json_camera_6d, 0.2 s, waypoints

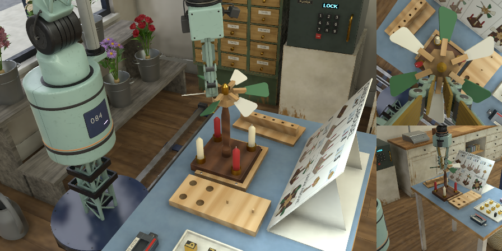R 64 -109 1084, 11 81 58, 1 58 -81, 19. Camera 1666, -7 -81 -58
{"arm": {"position": [0.064, -0.109, 1.084], "rotation": [0.994, -0.094, -0.056, 0.009, 0.580, -0.815], "gripper": 0.019}}

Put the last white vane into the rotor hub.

{"arm": {"position": [0.064, -0.110, 1.084], "rotation": [0.994, -0.095, -0.057, 0.009, 0.580, -0.815], "gripper": 0.026}}
